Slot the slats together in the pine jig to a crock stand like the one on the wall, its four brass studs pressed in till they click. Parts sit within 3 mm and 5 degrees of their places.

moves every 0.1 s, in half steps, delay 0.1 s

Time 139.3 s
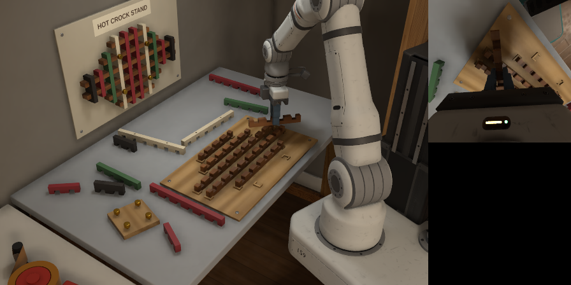C534 R541704572502600492521491403013e563584511

R491500427496464499500
R490498425496464499500
R488498425496464499500
R489500427496462499500
R491502427496462499500
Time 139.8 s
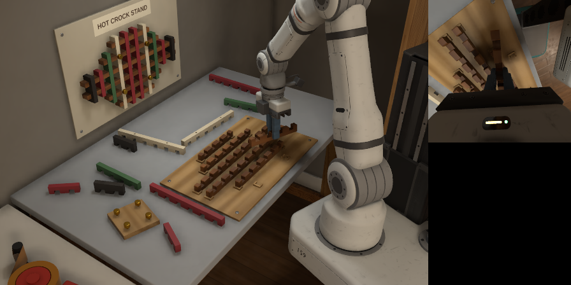C534 R539704552507599489552487416013e563579499

R491502427496464499500
R491506427496464497500
R493512430496464497500
R497524446496472499500
R501534464498482498500
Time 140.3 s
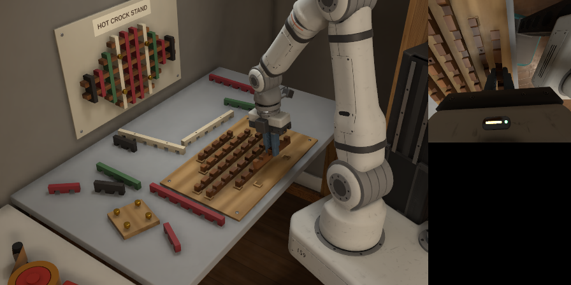C534 R537706532513599489577483438013e563576489

R502526482
hold
hold
hold
R500514500
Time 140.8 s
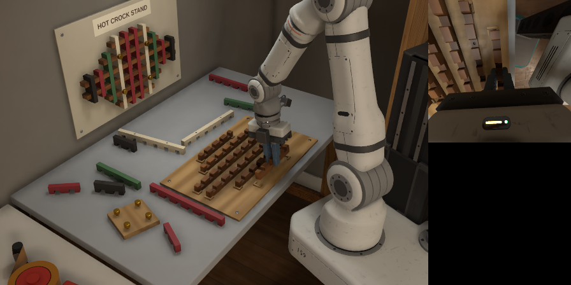C534 R537710529514598489580482443013e561577490

R500528502498500500500
R500528502
R500518502
R505508505
R505504511
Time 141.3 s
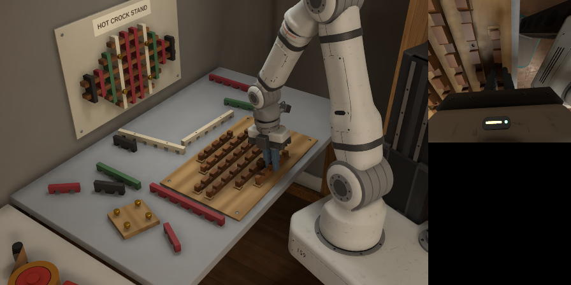C534 R537715529514598488580482443013e558579495

R497504510
R491502509502500502500
R493504509507498509500
R495504507514500516500
R497506504517500520500
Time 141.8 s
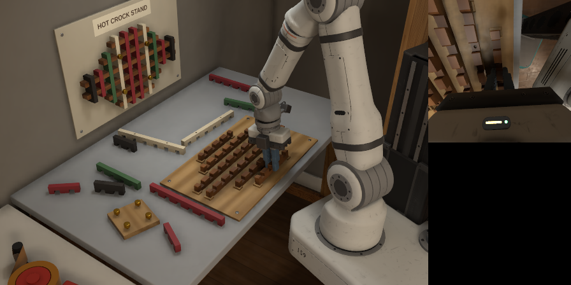C534 R537716530511599491581486443013e558579495

R497506504514500518500
R498504502509500511500
R500502500
hold
hold
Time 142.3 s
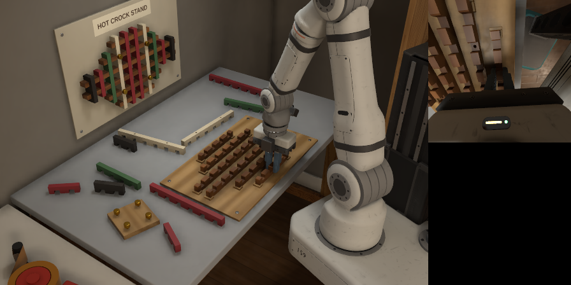C534 R537717530500600499581499442013e562577492

R500502500500500500514
hold
hold
hold
hold
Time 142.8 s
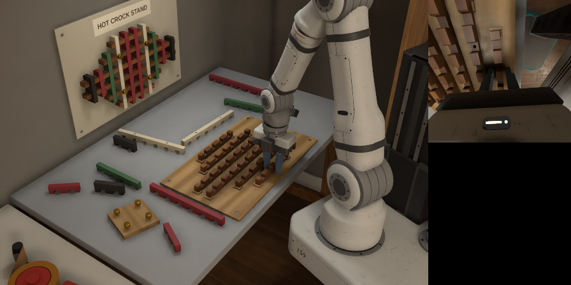C534 R537717530500600499582499442027e562577492

hold
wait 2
R500476500
R498454498500502500500
R484442486500510500500
R468446474500518500500
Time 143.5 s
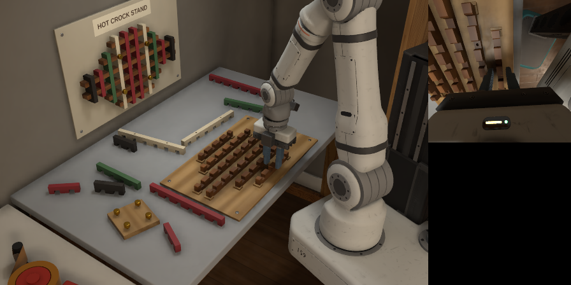C534 R537711530500600499581499441027e564576487

R459464467500526500500
R457484465500534500500
R456496467500538500500
R455498465500538502500
R457498465498538502500
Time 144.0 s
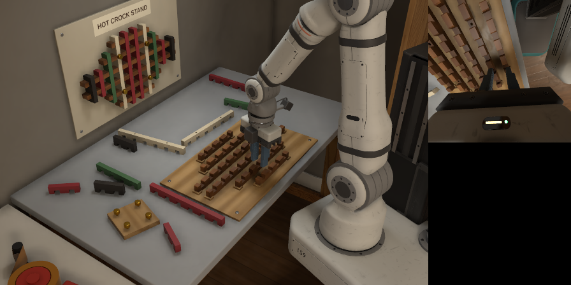C534 R526704521500600500561500420027e567574478

R457498465498538500500
R455500465498536500500
R457500465500536502500
R458500467500538502500
R458500467498538500500
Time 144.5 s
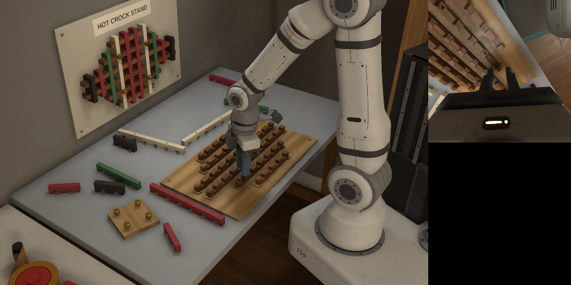C534 R514704512500600500530500405027e564574476

R457500465498538500500
R457500465500538502500
R457500465500538502500
R455500465498538500500
R456500467498536500500
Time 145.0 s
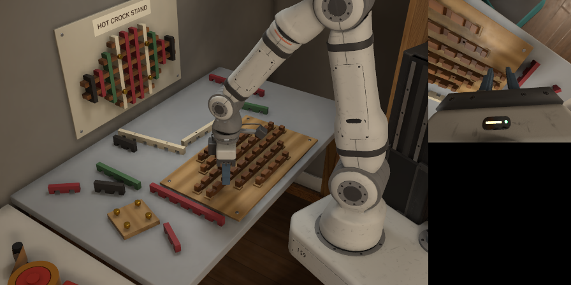C534 R503704503500600500495500400027e558575475

R457500465498536500500
R459500465500538500500
R457502465500538502500
R458506467498538502500
R460508469498536500500
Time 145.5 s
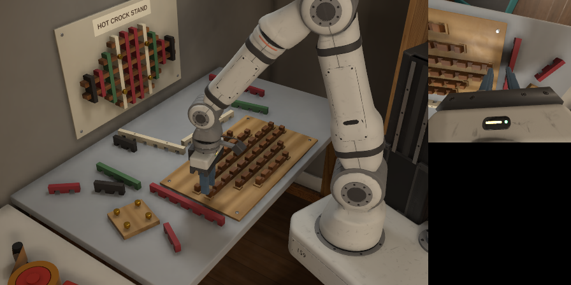C534 R491704493500600501461500408027e552576474

R466514474500530500500
R475518479500524500500
R487512490
R496504497498504500500
hold
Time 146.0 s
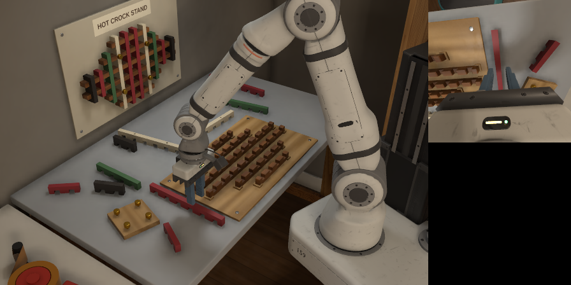C534 R484708488501600500442501418027e544578474

hold
R504516501
R506534503
R504542503
R500540502
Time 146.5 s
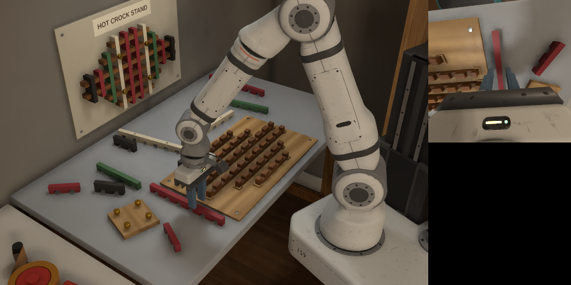C534 R485712488501600500442500419027e541579475

R500532500
R500522500
hold
hold
R500500500
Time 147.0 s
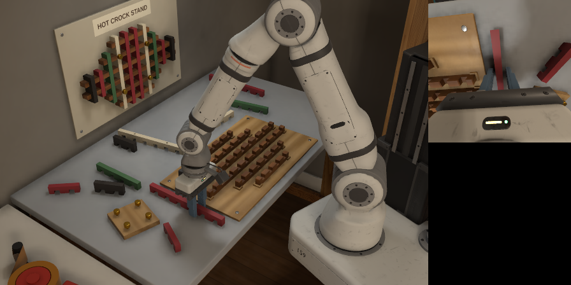C534 R485718488500600500442500419027e536582476

hold
R500500500500500500473
hold
hold
hold
hold
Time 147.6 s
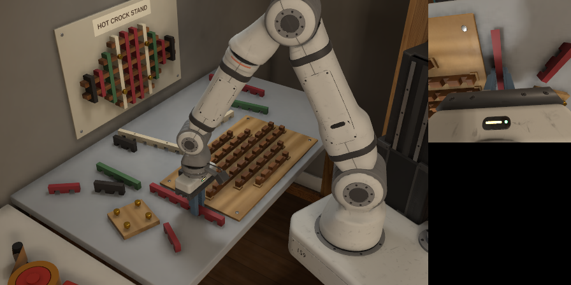C534 R485719488500600500442500419013e536582476

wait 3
R500478500
R504452503
R519434522
R536434544
R551452566
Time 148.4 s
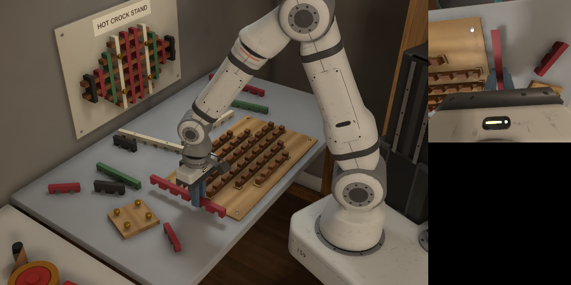C534 R487710490500600500442500419013e544579475

R562476579502500500500
R567492584
R567498584
R567502584
R567502586
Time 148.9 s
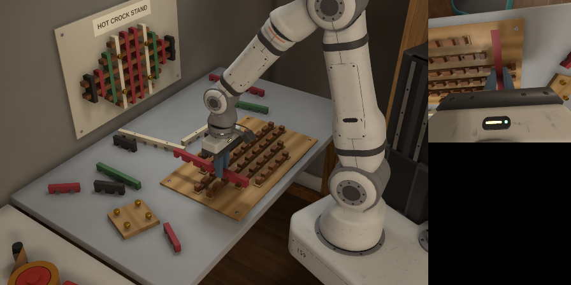C534 R503703510500600499442499419013e557575478

R569504586
R567508582
R555518568
R539524550
R519518526
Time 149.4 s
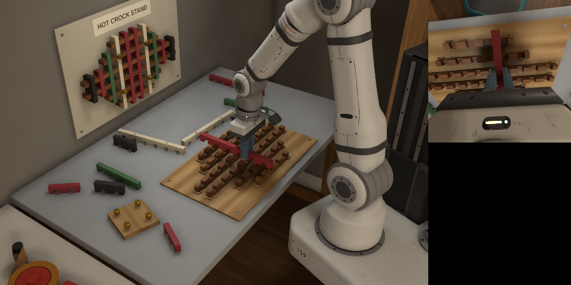C534 R520705531499600499442499419013e560576486

R505506509
hold
hold
R498510500
R498520500
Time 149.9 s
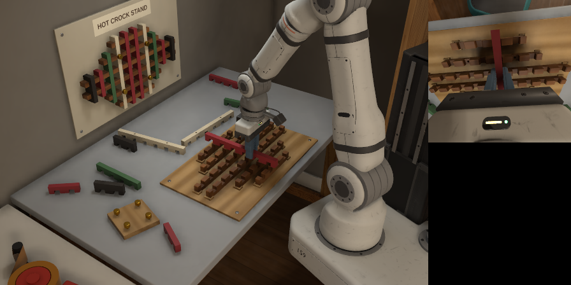C534 R522707535500600500442500419013e560577488

R498524500
R500522500
R500518500
R500514500
R500514498
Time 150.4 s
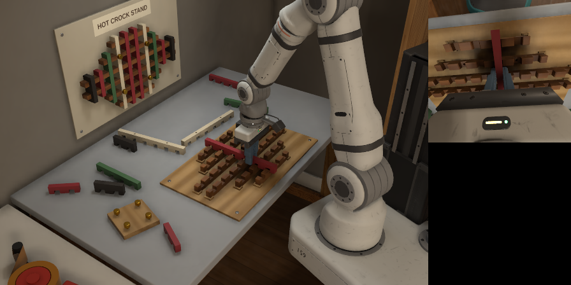C534 R522713535500600500442500419013e556578492

R500516498
R500516500
R500512500
R500506500
hold
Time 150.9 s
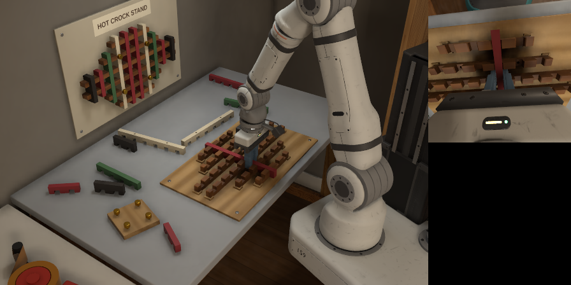C534 R522717535500600500442500419013e554580495

hold
R500504500500500498514
hold
hold
hold
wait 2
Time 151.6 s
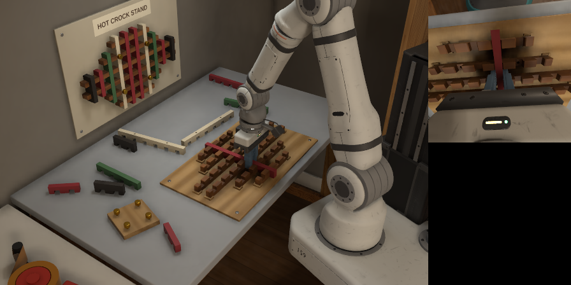C534 R522717535500600500442500419013e554580495

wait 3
R500500500
hold
hold
R500478500500500500503
R501454506
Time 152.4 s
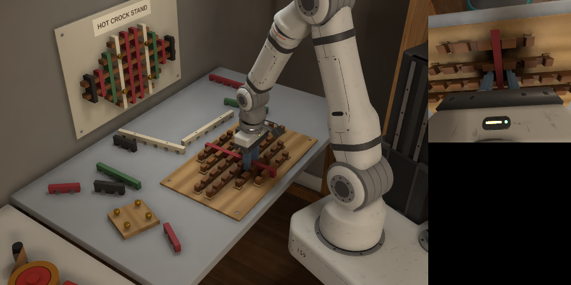C534 R522717535501600500442500419027e554580496

R502440530
R499442559502500498500
R499462587505500495500
R499484601507500495500
R498496609507500495500
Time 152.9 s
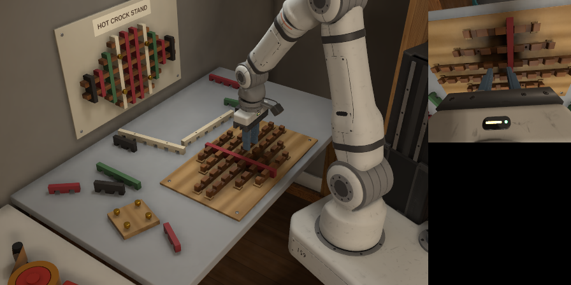C534 R522705543501600501442502419030e558578493

R498498611507500495500
R500500609507500495500
R500500609507500495500
R500500609507500495500
R498500609509500495500
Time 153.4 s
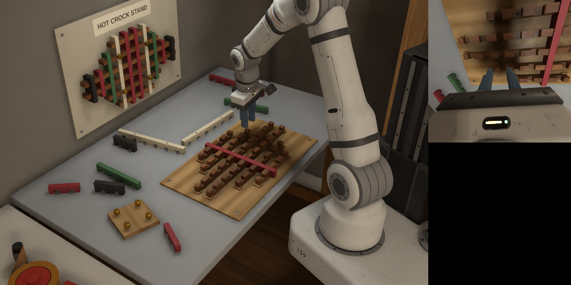C534 R521704575506600507442509419030e553586509

R498500609509500495500
R498498609509500495500
R500498609507500495500
R500500609507500495500
R498500609509500495500
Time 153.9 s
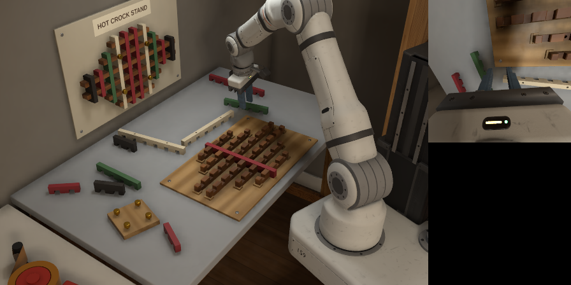C534 R521704605511598514443517420030e549597525

R498498609510500497500
R499498607510500497500
R499500607507500495500
R498502609507500495500
R499506607509500495500
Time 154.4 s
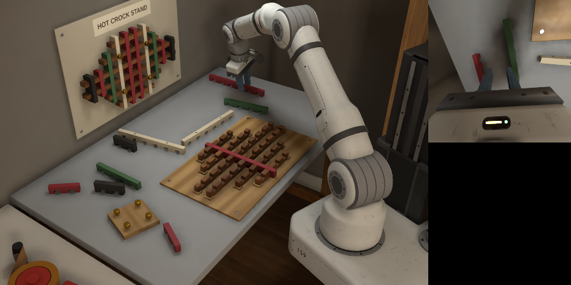C534 R521704631514597520444524421030e546615541

R501514587
R502520562506500497500
R502514534
R502504512
hold
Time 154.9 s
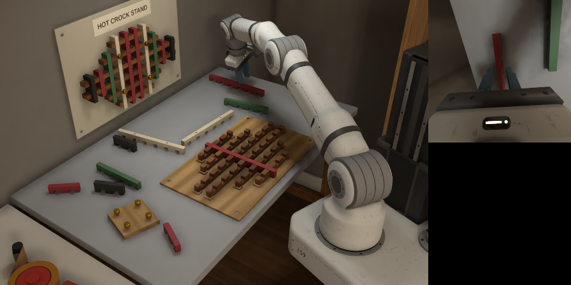C534 R521707654518595524444530423030e544638554

R498500500
hold
R498502500
R499516504
R499534508
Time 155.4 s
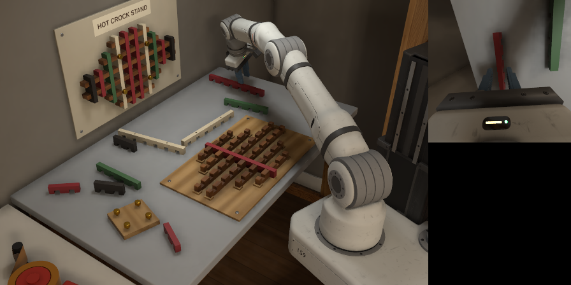C534 R521707654518595525445531423030e544638554

R501544510
R505540509
R505530507
R505520505
R501510504
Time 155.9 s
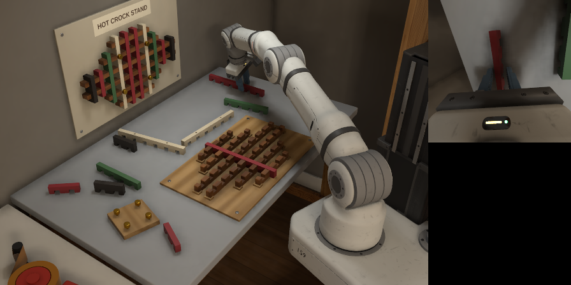C534 R521717657518595525445531423030e544645556

hold
hold
hold
R500498500500498500470
hold
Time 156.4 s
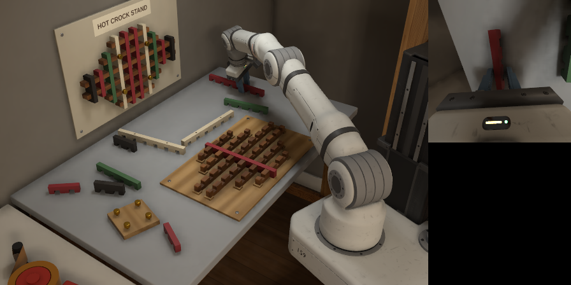C534 R522718657518595525445531423030e544647557

hold
hold
hold
hold
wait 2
R497480492
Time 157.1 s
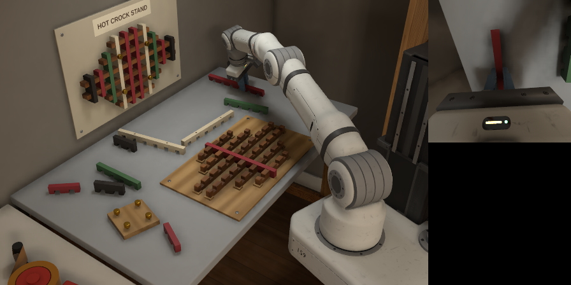C534 R522718657518595525445531422013e544646556

R492458485
R489438463
R491434443496500502500
R496446420495502505500
R502470405493502505500
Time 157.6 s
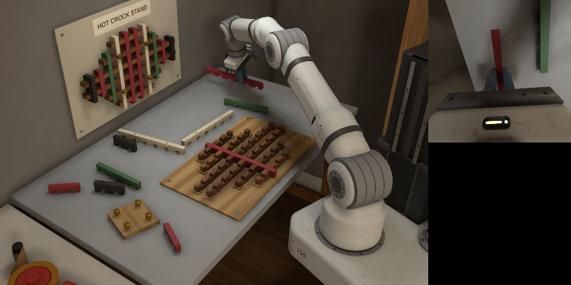C534 R520705648516596524445529422013e544631551

R505488397493500505500
R507494394493500505500
R509500396491500505500
R509500396491500505500
R507500396490500503500
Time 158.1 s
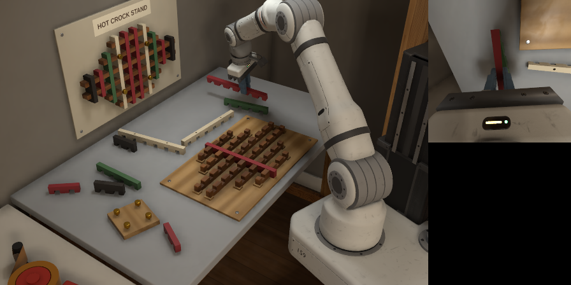C534 R521703620512598518443522421013e548606534

R507500396492500503500
R507502396493500505500
R509500396493500505500
R509500396493500505500
R507500396491500505500
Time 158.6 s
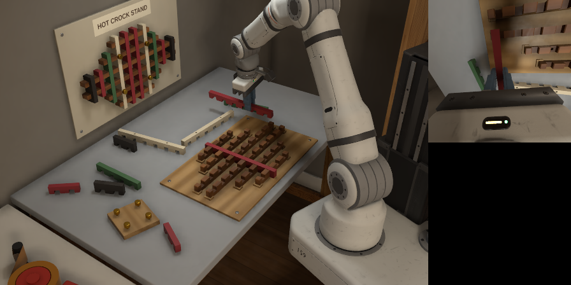C534 R524703595509599513443515419013e552591519

R507500398491500505500
R507500398493500505500
R507500396493500505500
R507500396493500505500
R507502398493500505500
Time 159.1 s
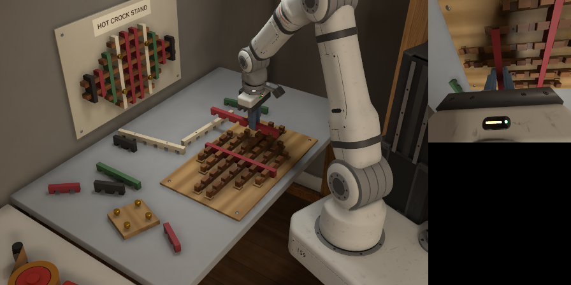C534 R526703564504600506442507419013e557582503

R507508400491500505500
R506516419
R505522443494500503500
R500516472
R501506492
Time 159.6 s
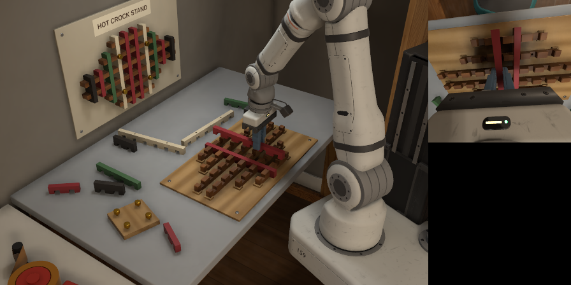C534 R528707543500600500442500419013e561577492

hold
hold
R498506500
R496516501
R498522500
R500522500
